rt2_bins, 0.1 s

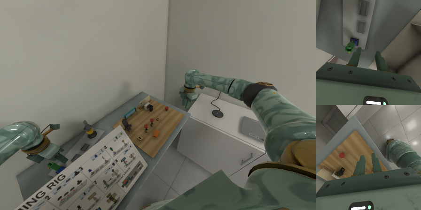R 509 -422 1050, 1 0 -100, -100 -9 -1, 20. L 468 296 1017, 1 0 -100, -64 -77 0, 42. Base. Camera 104 -34 1526, 68 -31 -67, -41 -91 0

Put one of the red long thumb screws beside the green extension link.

0 128 128 128 128 128 128 209 134 108 135 128 128 128 158 128 128 128
